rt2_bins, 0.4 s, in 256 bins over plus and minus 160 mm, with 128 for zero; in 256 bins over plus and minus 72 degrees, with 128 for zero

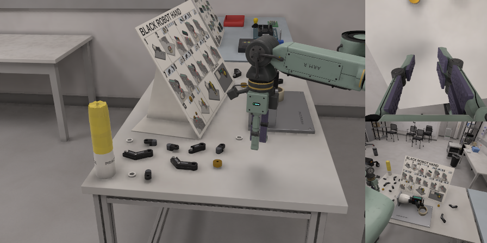R 472 296 92, 1 0 -100, 1 -100 0, 38. Base. Camera 305 1275 609, 33 -84 -43, -94 -35 -2

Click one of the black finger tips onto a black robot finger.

0 128 128 128 128 128 128 174 109 81 115
